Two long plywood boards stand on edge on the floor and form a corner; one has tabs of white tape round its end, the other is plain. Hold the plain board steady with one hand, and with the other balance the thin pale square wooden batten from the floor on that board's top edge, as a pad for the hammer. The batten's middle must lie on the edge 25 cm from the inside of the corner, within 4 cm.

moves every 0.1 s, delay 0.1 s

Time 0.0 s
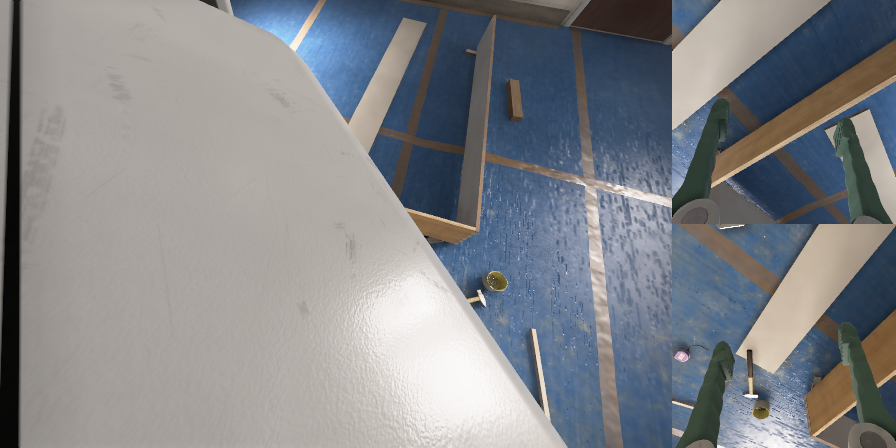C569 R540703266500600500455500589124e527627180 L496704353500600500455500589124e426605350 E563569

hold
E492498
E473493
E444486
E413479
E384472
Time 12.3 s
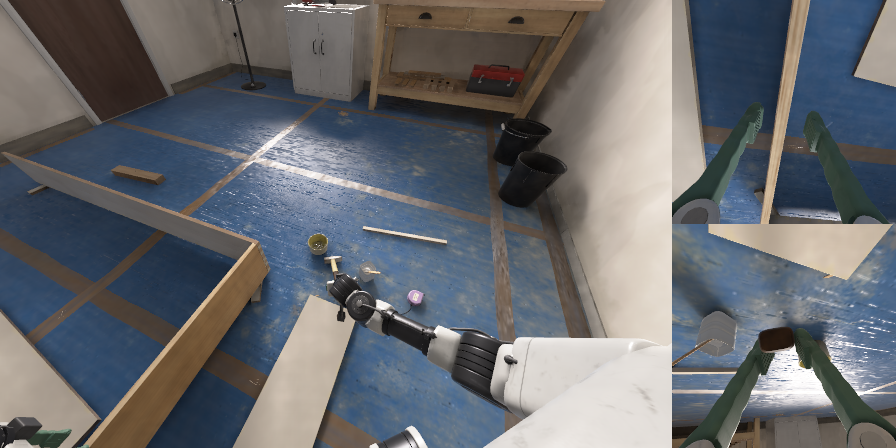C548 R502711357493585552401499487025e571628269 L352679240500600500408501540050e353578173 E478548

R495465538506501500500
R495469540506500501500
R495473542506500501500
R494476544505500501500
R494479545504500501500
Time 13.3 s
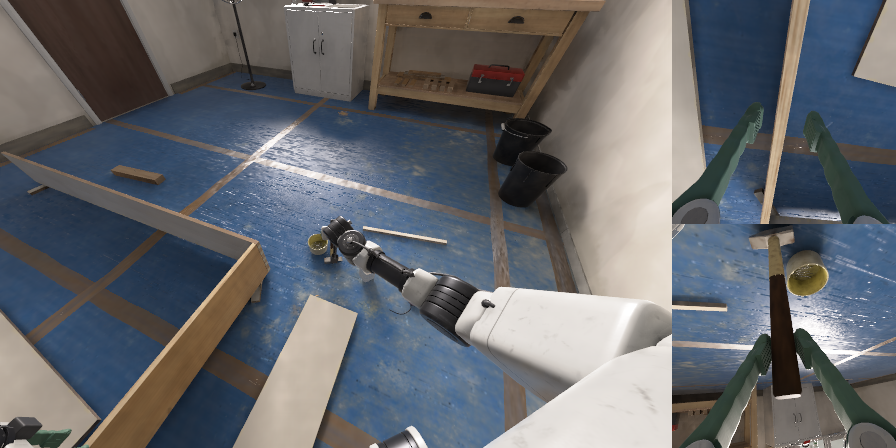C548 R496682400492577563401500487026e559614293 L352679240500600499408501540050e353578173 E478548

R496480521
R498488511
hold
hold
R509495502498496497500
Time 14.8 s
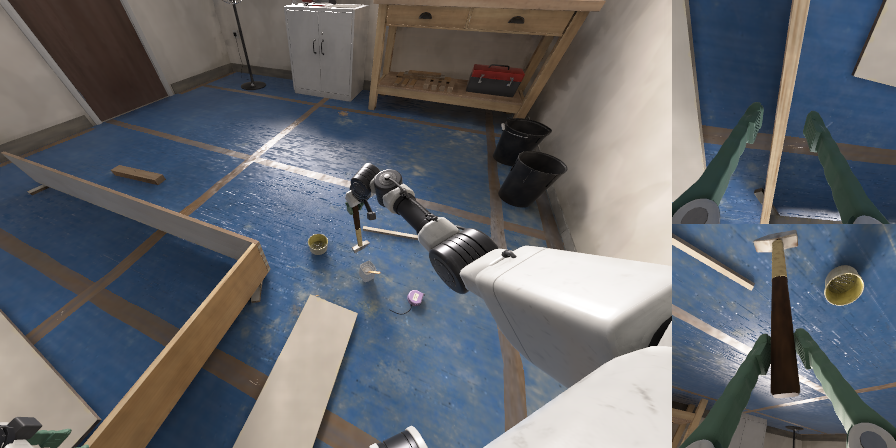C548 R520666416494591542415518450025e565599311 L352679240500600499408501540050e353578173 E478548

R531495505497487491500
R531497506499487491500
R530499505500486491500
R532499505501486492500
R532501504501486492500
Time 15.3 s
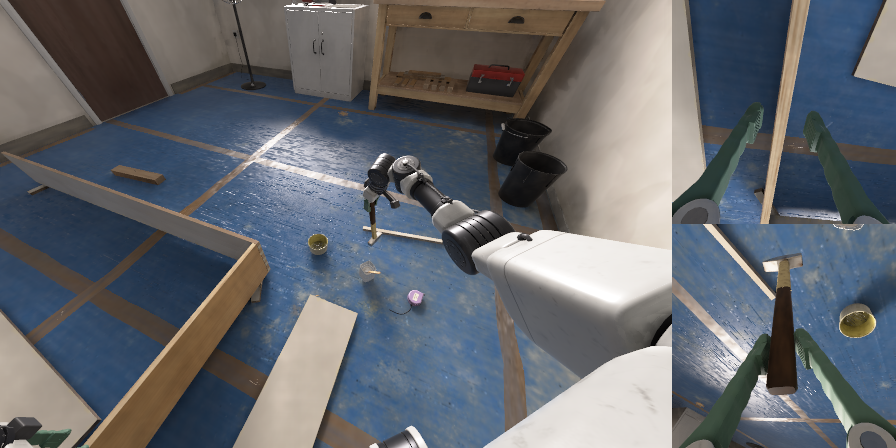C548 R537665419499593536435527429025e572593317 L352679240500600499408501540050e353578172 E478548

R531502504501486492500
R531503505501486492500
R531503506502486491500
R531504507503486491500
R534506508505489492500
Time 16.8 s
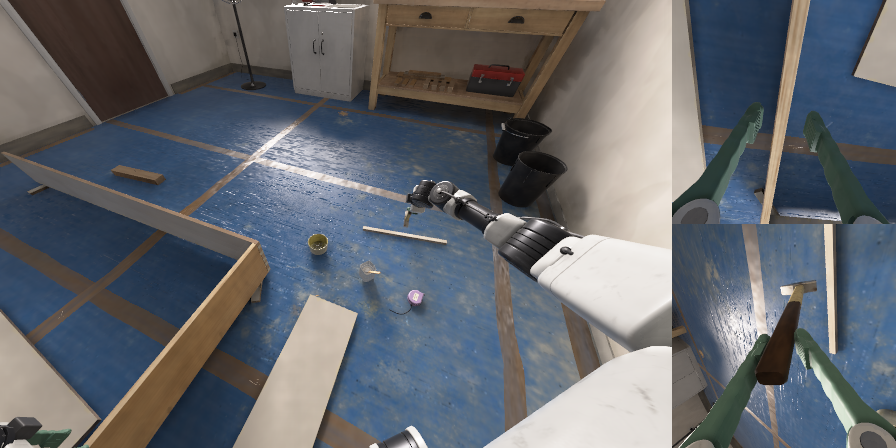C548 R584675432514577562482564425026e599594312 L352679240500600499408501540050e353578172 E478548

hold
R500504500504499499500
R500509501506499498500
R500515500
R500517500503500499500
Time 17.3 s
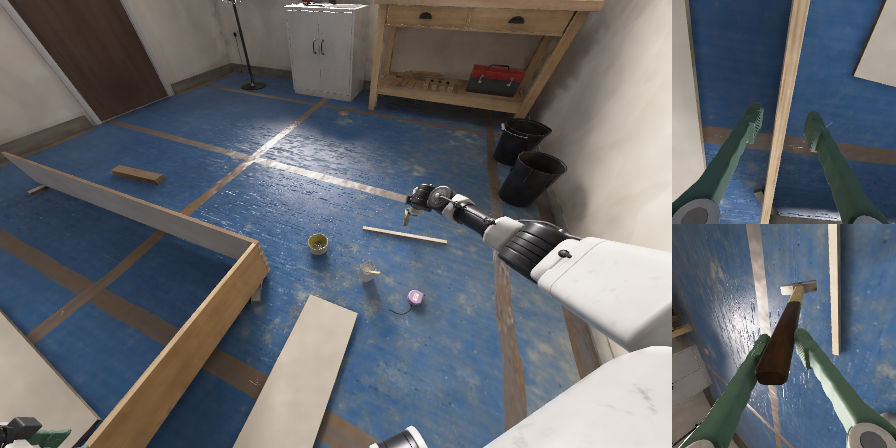C548 R584677432515574566483568428026e599596310 L352679240500600499408501540050e353578173 E478548

R500518500
R500517499
R499512498
R499507496501501499500
R498503492
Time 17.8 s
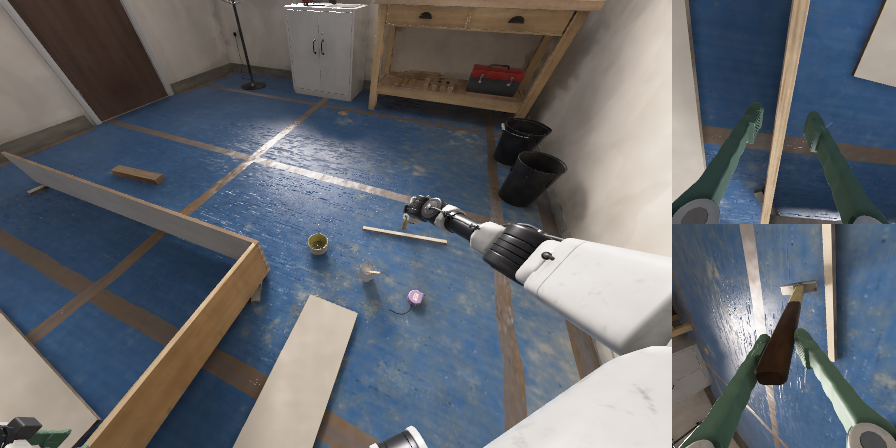C548 R584687432515573567484569429026e592597311 L352679240500600499408501540050e353578172 E478548

R498501490
R500499488
R501499486
R505498483
R505499480
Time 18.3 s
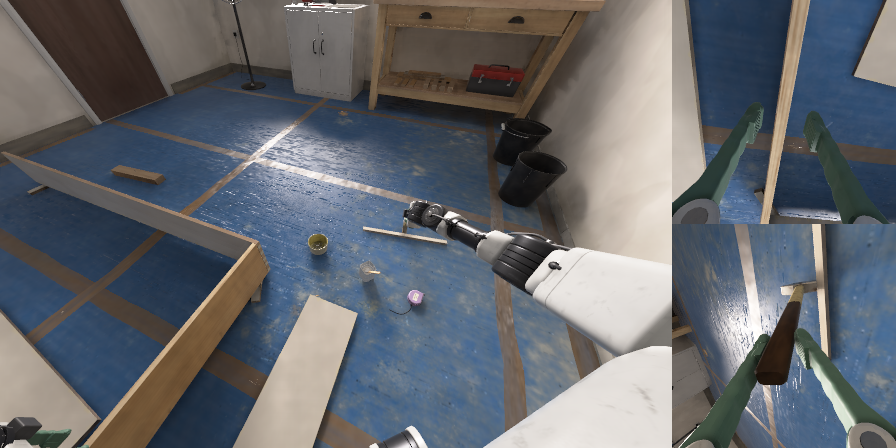C548 R584688426516572567483569430026e598601306 L352679240500600499408501540050e353578173 E478548

R506500477
R506499476
R507499475
R507499475
R506499475e524498485
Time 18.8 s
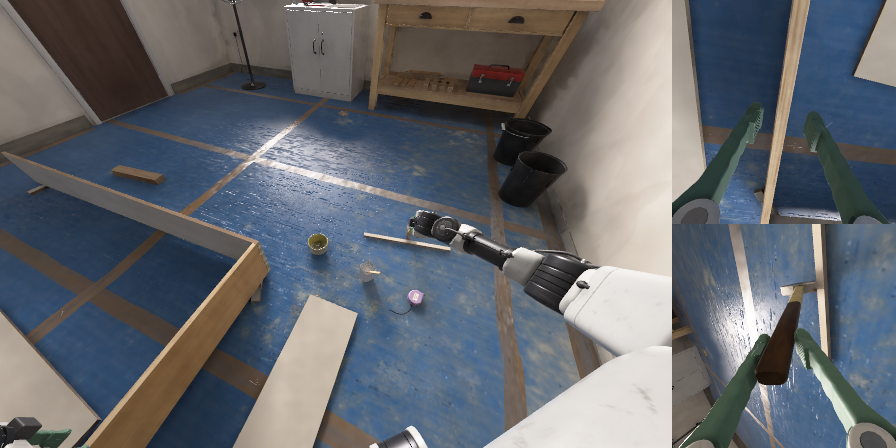C548 R587688413516573567483569429026e612604296 L352679240500600500408501540050e353578172 E478548

R505499476
R506499480
R505499484
R503498492
R501498497
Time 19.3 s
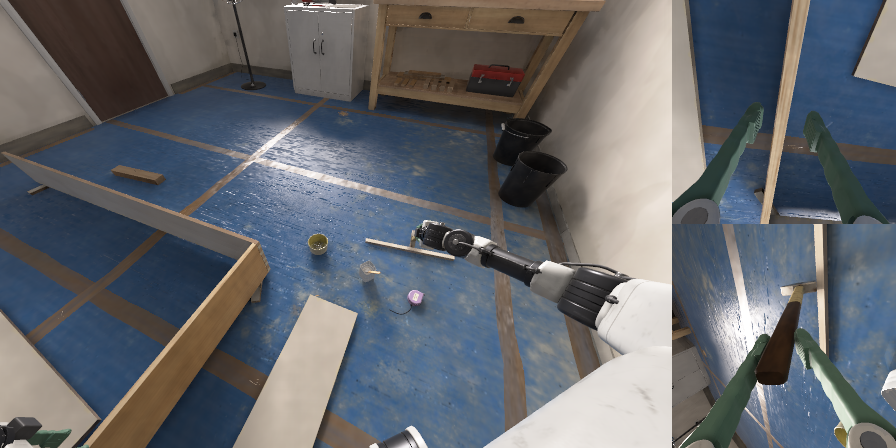C548 R590688401516573567483569429026e622603289 L352679240500600500408501540050e353578172 E478548

hold
hold
R495498505502502499500
R490498509502504499500
R488497508
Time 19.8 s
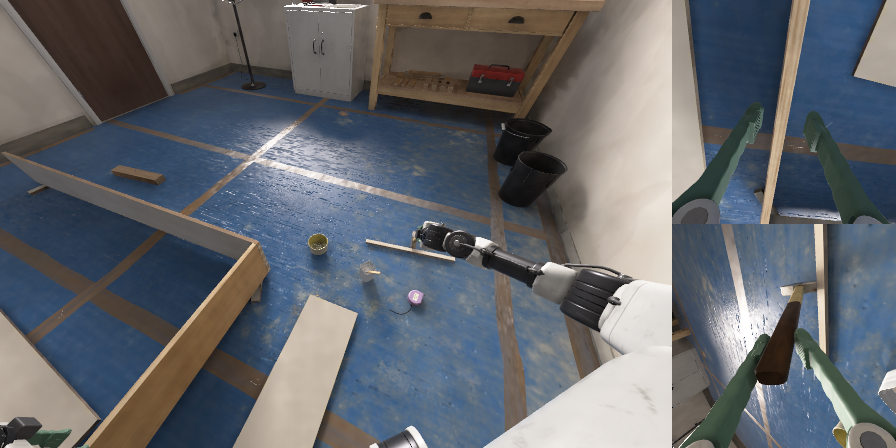C548 R589688401517573566482569429026e621603289 L352679240500600499408500540050e353578173 E478548

R490498503
R493498498
R494498493
R498497489501500500500
R500496487500500500500
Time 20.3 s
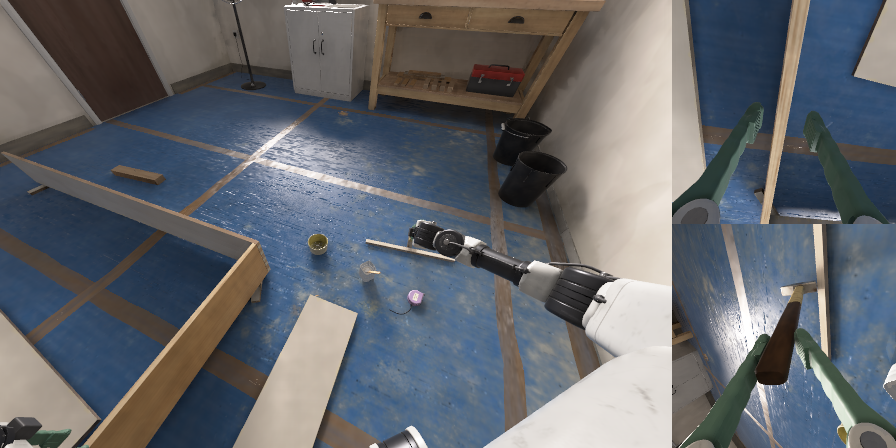C548 R584688402518573566481569430026e618605291 L352679240500600499408501540050e353578172 E478548

R502498482499500500500
R502498478499500500500
R501497476499500500500
R501496476
R502497475500500500500
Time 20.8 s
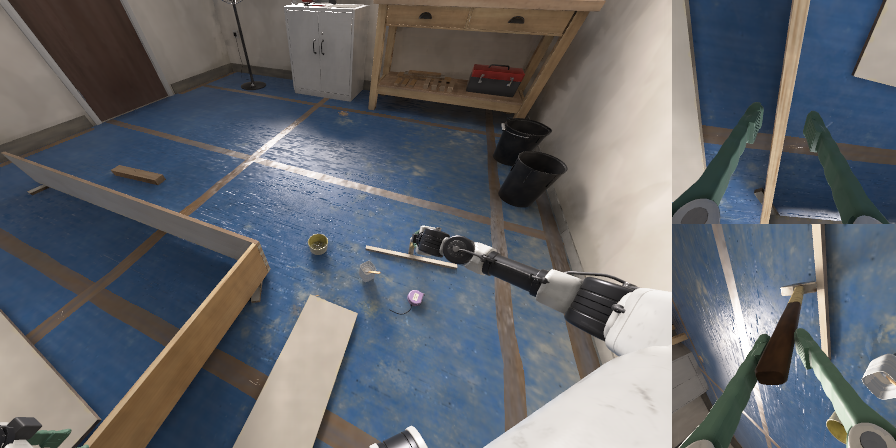C548 R585687391517575564480566428026e624604285 L352679240500600500408501540050e353578173 E478548

R501497474499500500500
R501497475498502500500
R501497477500504499500
R501498479501507499500
R501498481499511500500e497506494
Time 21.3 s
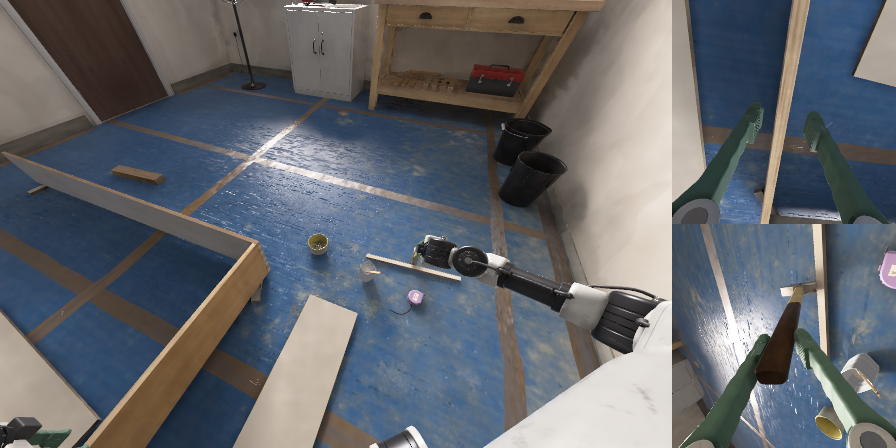C548 R585686378519577561477564427026e631604278 L352679240500600500408501540050e353578173 E478548

R500498481499512501500e494509493
R499498481500512501500e495507494
R499497481500511500500e495505497
R498497482499510500500e494506496
R497498484500509501500e495505498
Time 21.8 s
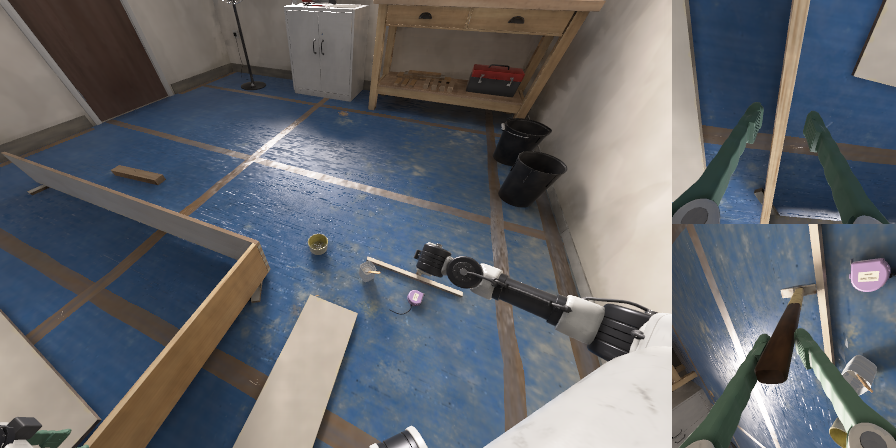C548 R585685367530579554461562431026e628608274 L352679240500600499408501540050e353578173 E478548

R497498487500508501500e496503500
R498498490500506500500e497501502
R498498492501505499500e498500503
Re501498504
Re502498502
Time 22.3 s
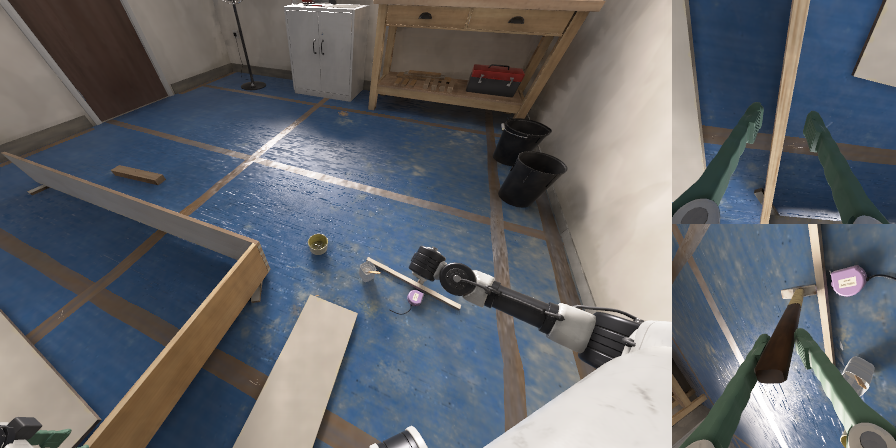C548 R584685360537580548451560437026e625611272 L352679240500600499408501540050e353578173 E478548

R500499500e502498502
Re503496505
Re502497503
Re503495505
R500498500500500499500
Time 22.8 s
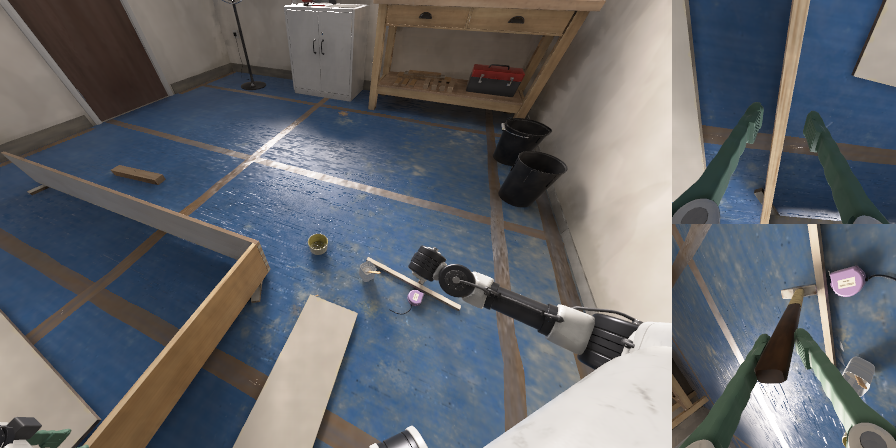C548 R584685360536580547450560437026e625611271 L352679240500600499408501540050e353578173 E478548

hold
R499499497
R499499495
R498498493
R498498494
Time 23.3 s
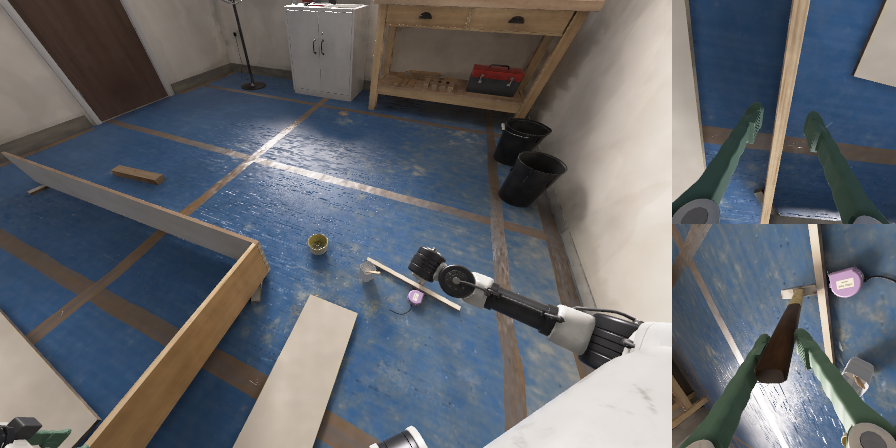C548 R584685359537580547450560437026e625611271 L352679240500600499408501540050e353578173 E478548

R499494498500500500500
R502485504500500501500
R502476513499500503500
R500470521498501504500
R498470530498504506500
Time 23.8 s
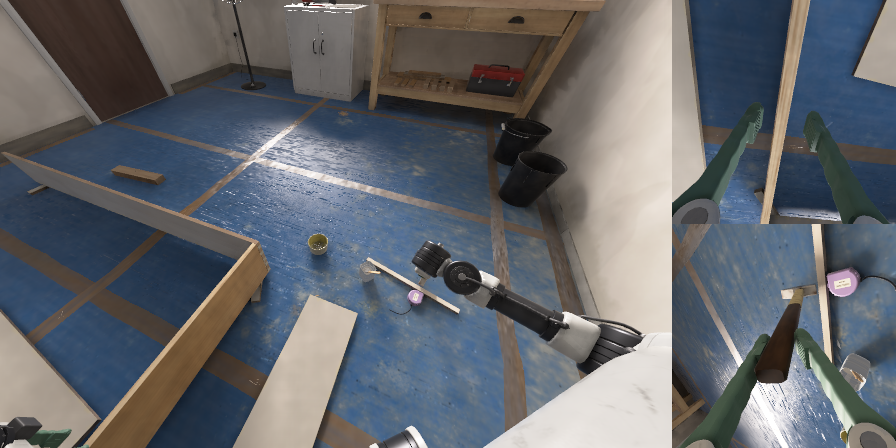C548 R584680360533583544448556435026e622615266 L352679240500600500408501540050e353578173 E478548

R494474540499508509500
R490479547499510511500
R487483550499510511500
R486484550499510511500
R486485550499511511500
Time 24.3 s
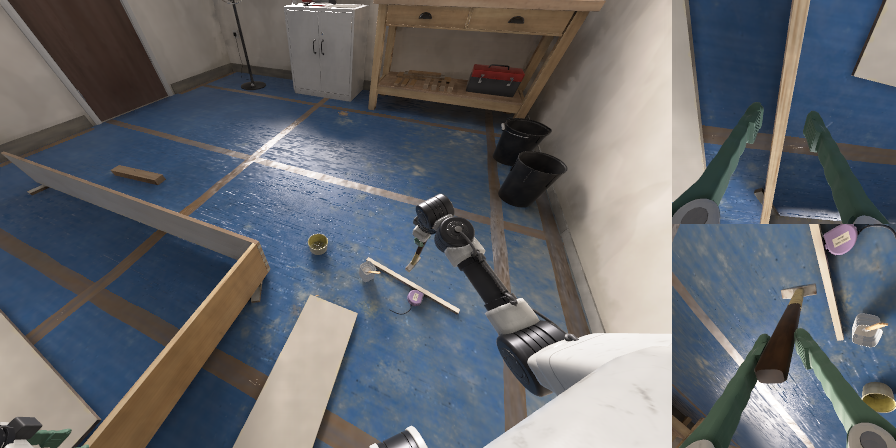C548 R580668381521592533430538439026e593623275 L352679240500600499408500540050e353578173 E478548

R483485549498511512500
R478486546498511512500 L500500500501500500500
R472487541500511512500
R465489535503511511500
R459491530506510509500
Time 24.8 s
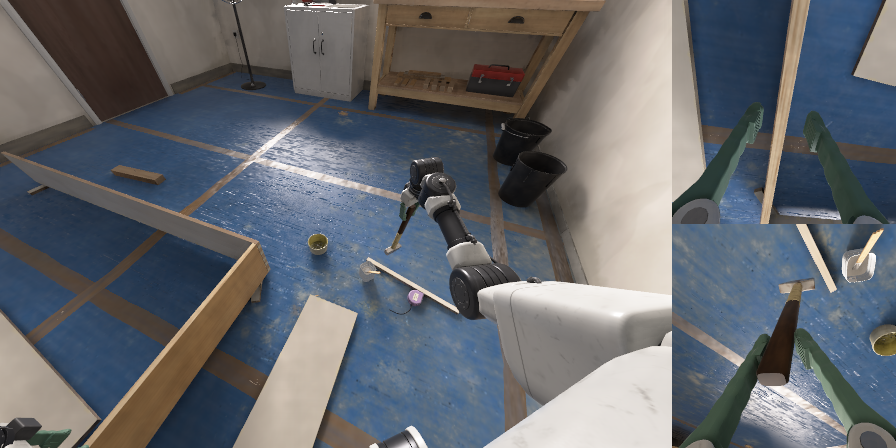C548 R568662406504597525413516454026e574610301 L352679240500600500408500540050e353578172 E478548

R453494523507509508500
R450496516508509508500
R448498510509510508500
R447499505508509507500
R447501500508507506500e471504490
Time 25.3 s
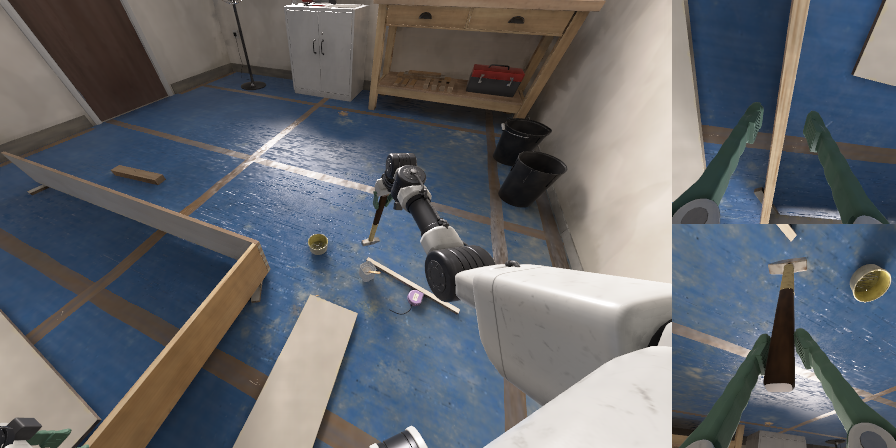C548 R542661417494593536404505472025e561605305 L352679240500600500408500540050e353578172 E478548

R448503496508506505500e472505487
R449505492507505503500e478506486
R452506490507504502500e482506487
R456506487506503502500
R462505487506502502500
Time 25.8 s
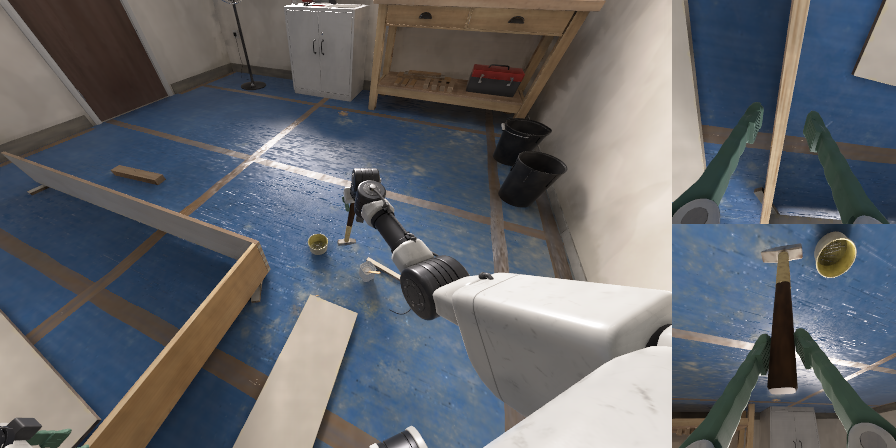C548 R514663415493587549401501483025e547607299 L352679240500600500408500540050e353578172 E478548

R468505489505502502500
R474505490503502502500
R479503492502501501500
R485501495502500501500
R492499497501500501500
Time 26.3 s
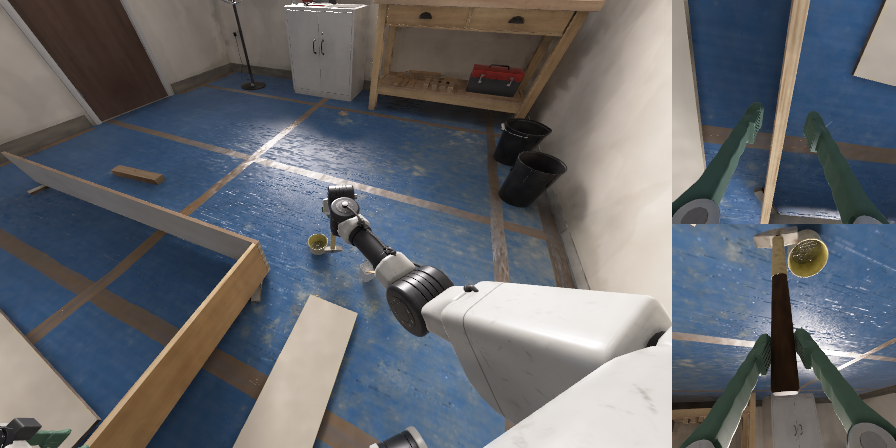C548 R497667409493583556401500487025e541608294 L352679240500600500408500540050e353578172 E478548

hold
hold
R507505501
R512512502501501499500
R509519501
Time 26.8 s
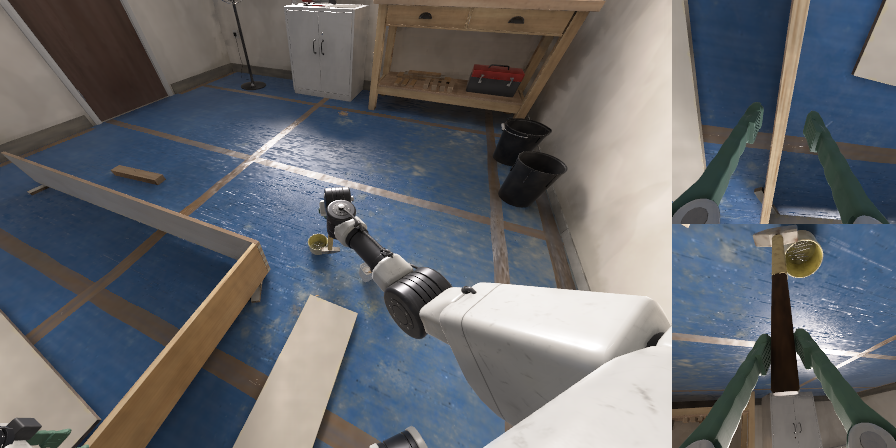C548 R496668408492582556401499487025e540608293 L352679240500600500408500540050e353578172 E478548

R502521499
R499520499
R500517499
R500512500
R500508499
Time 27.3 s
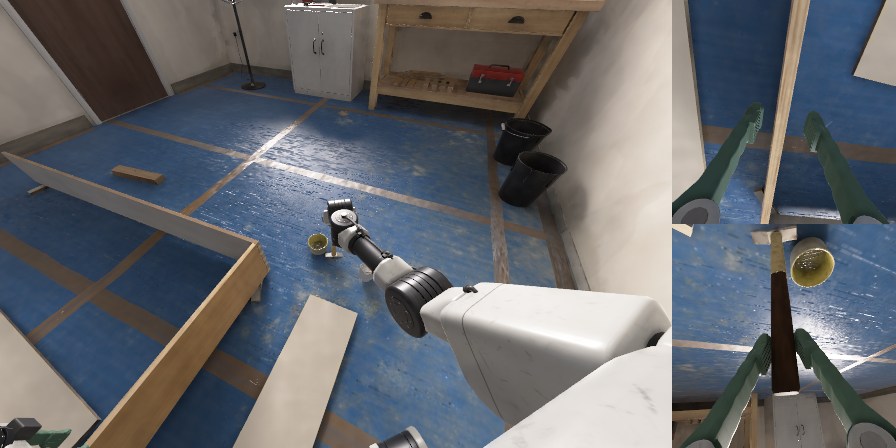C548 R498679409493582557401500488025e540608293 L352679240500600500408500540050e353578172 E478548

R500505498
R501503494
R502502486
R503502478
R503504471
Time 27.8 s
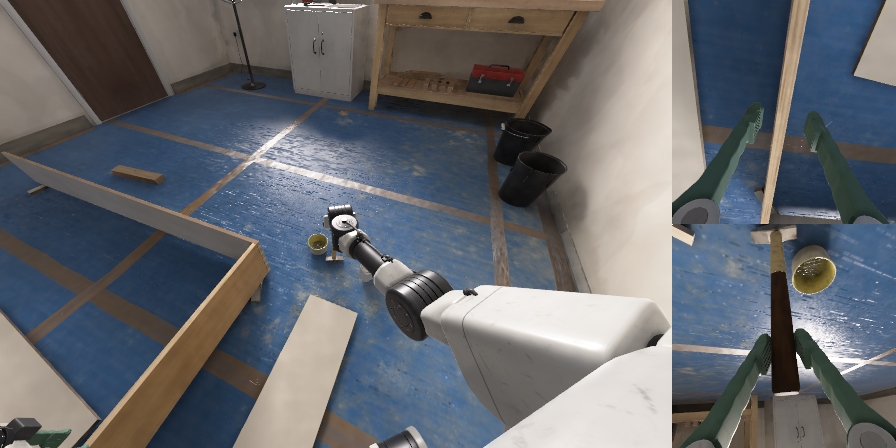C548 R499683406493582557401501488025e541610291 L352679240500600500408500540050e353578172 E478548

R504506465
R505511459
R506517454498500500500
R507525453496500499500
R507532454495500499500
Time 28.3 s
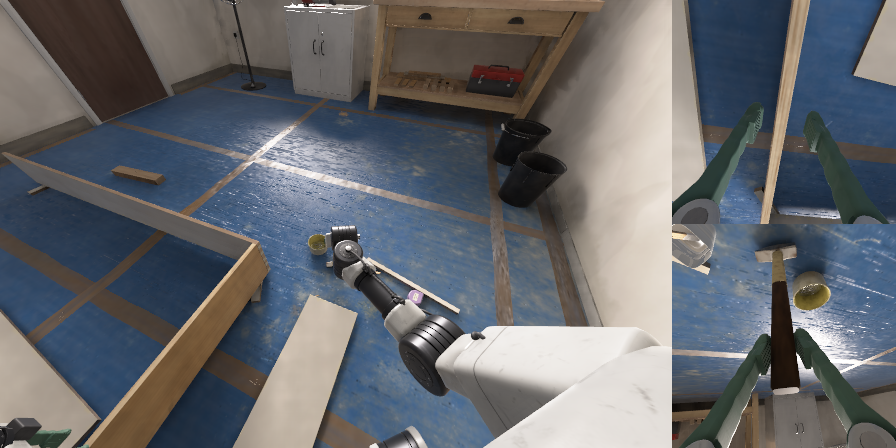C548 R501685386492581558401500487025e547623272 L352679240500600500408500540050e353578172 E478548

R508539456494500498500
R508545459494500498500
R507546464495501499500
R504539464496500500500
R503540467496500499500
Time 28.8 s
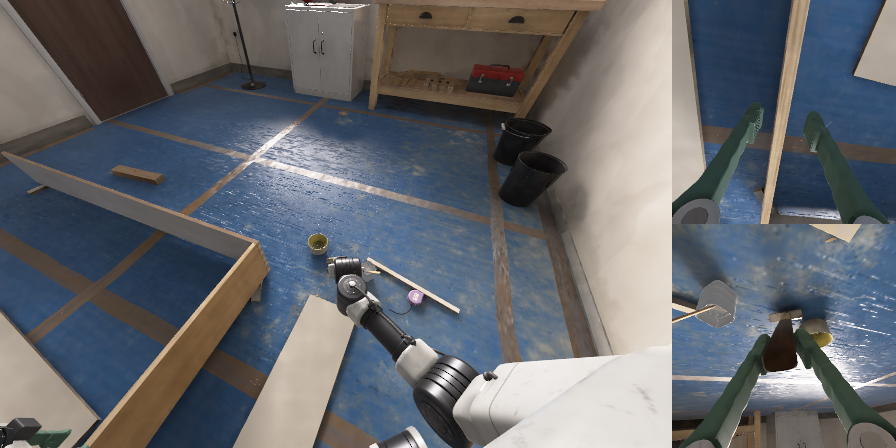C548 R504702363494585552401500488026e551628256 L352679240500600500408500540050e353578172 E478548

R503542471496500499500
R502543475496500500500
R502544478496500500500
R501541482496500500500
R501536487496500500500
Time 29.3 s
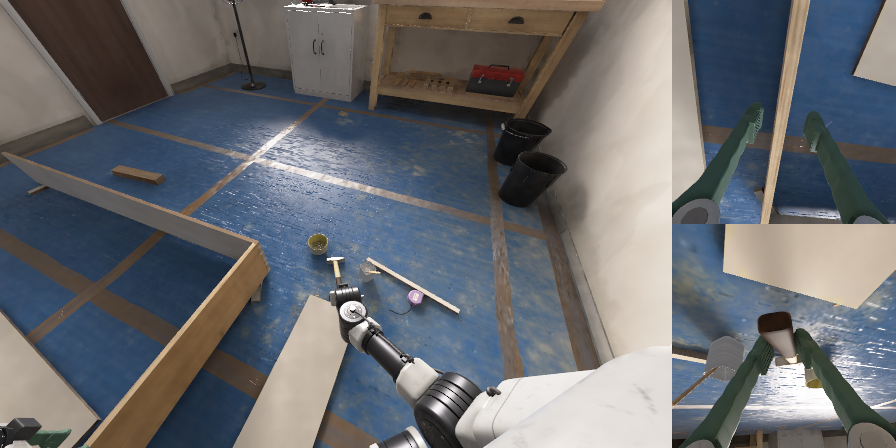C548 R505726348495588546401500488025e550629251 L352679240500600500408500540050e353578172 E478548

R500530491
R500525494497499499500
R500518496
R500512498
R500506498
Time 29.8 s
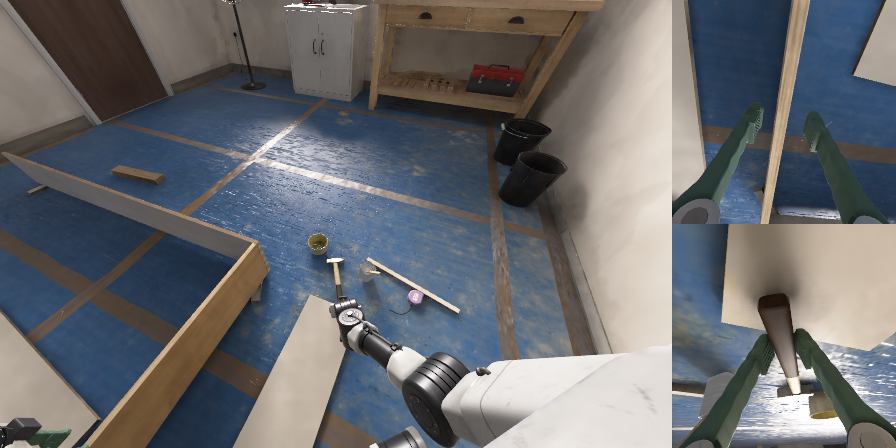C548 R505742343495590543401501487025e545626259 L352679240500600500408500540050e353578172 E478548

R500502499
hold
hold
R499500500499500500525
hold
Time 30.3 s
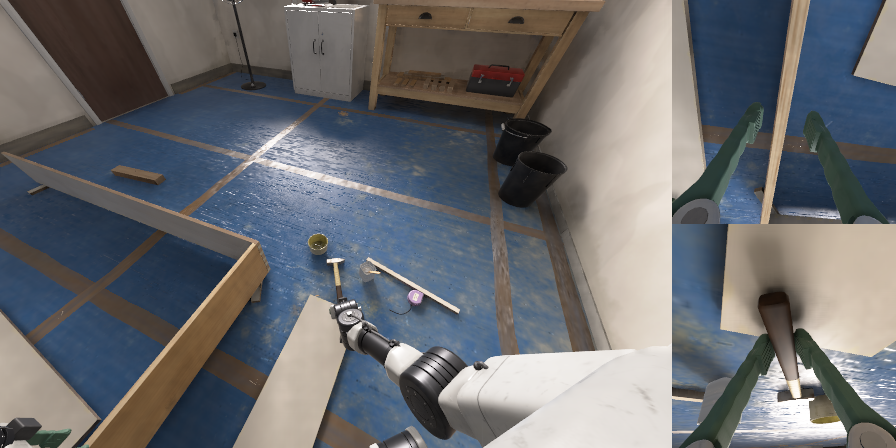C548 R505743343495590542401501487025e545625261 L352679240500600500408500540050e353578172 E478548

hold
hold
hold
hold
R501498500
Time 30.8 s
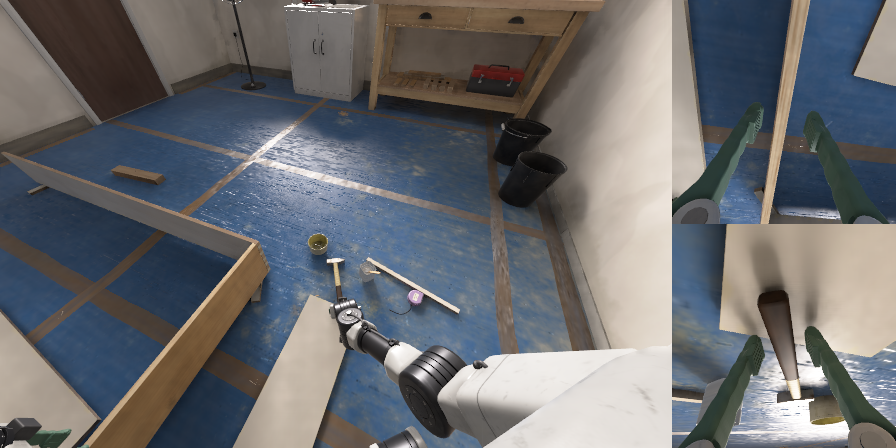C548 R505743343495591542401501487050e544625261 L352679240500600500408500540050e353578172 E478548

R502487500
R504476499
R511471498500498500500
R519469497500495499500
R529469495500493498500
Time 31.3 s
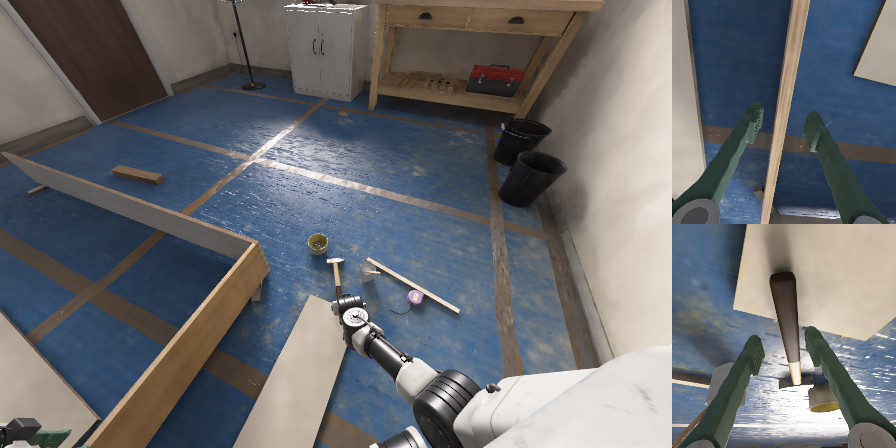C548 R509733342494591541401501485050e550628252 L352679240500600500408500540050e353578172 E478548

R538471493500491497500
R547476493500490497500
R552481494500489497500
R554487497500489497500
R555493500500489497500
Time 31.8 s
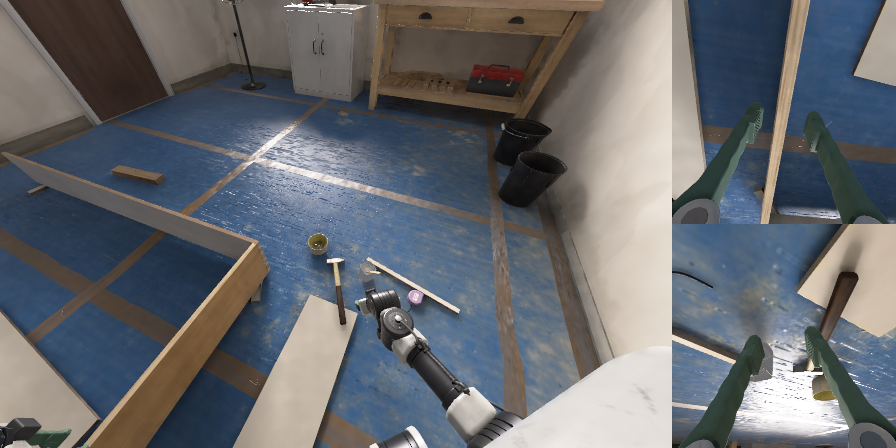C548 R532719339492591540406506467050e570632237 L352679240500600500408500540050e353578172 E478548

R556497501500489497500
R556499502499489497500
R555500502499489497500
R555501502500490497500
R555502503500490497500
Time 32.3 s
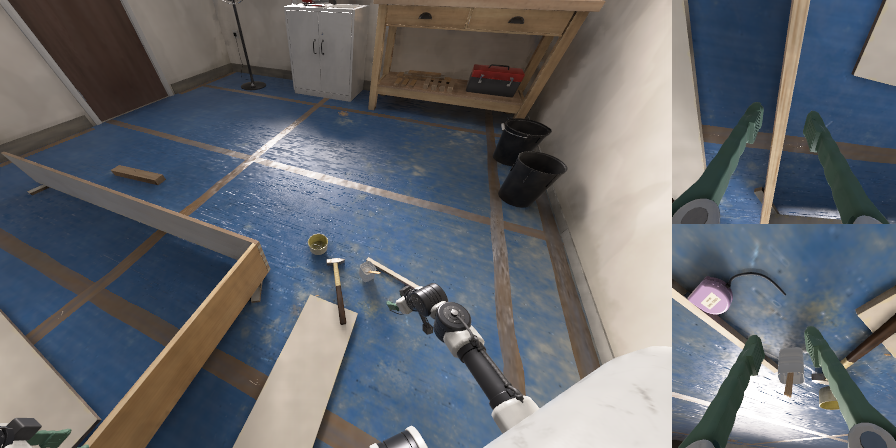C548 R562718340489592537415511448050e586632233 L352679240500600500408500540050e353578172 E478548

R555503504499489497500
R554505506499489497500
R553506508499489497500
R552509509499490497500
R549510510499490498500
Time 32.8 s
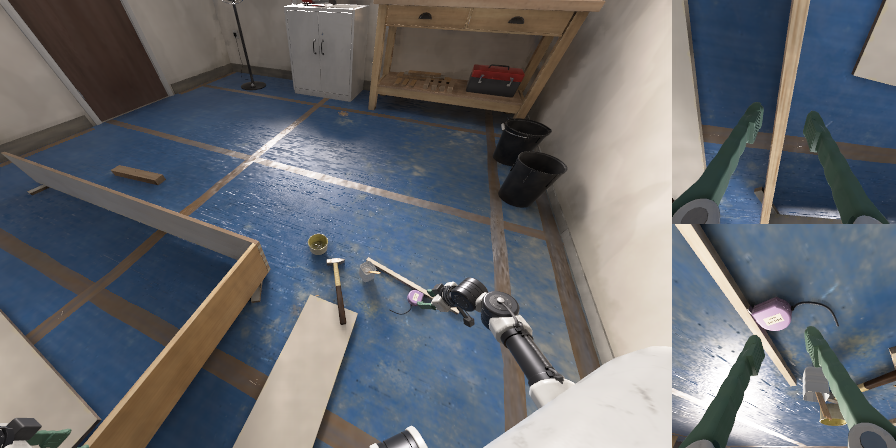C548 R592720343488593534428515432050e602628239 L352679240500600500408500540050e353578172 E478548

R544510511500491498500
R540510510500492497500
R533508508500493498500
R527506506499495498500
R518504504499497498500
